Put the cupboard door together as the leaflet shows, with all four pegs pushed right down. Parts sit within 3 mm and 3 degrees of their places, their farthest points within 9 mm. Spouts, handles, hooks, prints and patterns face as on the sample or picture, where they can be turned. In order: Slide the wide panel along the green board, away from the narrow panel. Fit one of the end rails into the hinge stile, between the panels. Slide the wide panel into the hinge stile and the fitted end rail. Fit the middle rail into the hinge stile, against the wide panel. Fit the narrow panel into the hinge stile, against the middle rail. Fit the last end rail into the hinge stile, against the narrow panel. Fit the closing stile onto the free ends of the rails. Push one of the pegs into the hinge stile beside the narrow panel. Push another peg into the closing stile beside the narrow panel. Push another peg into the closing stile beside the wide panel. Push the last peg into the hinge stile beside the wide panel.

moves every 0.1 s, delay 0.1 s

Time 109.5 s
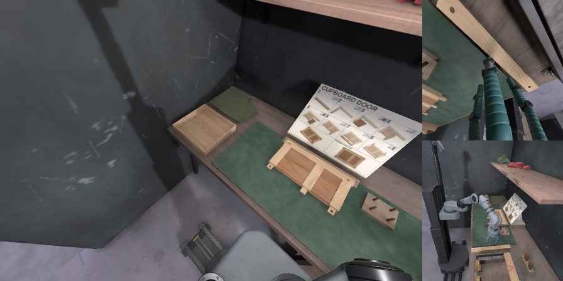C553 R693678223482597516572524435076e654581220

R506502495502495498500
hold
hold
hold
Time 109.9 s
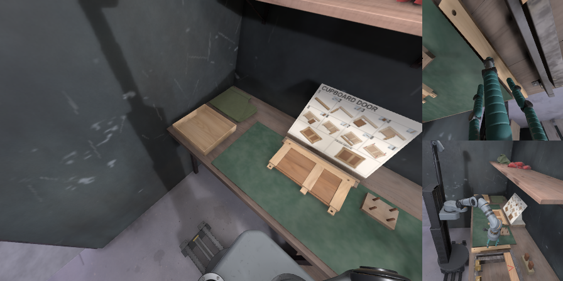C553 R695679221483597517577524441076e655583218

R500495500
R500488500
R501483499498501499500
R503481498496502497500
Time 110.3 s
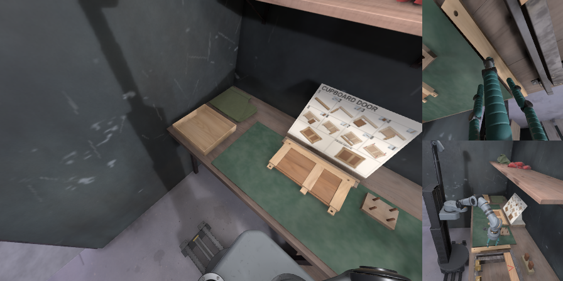C553 R695675221483597517577523440076e653580218

R505488497492504494500
R507497495490505491500
R507505497490505490500
R506512497492504492500
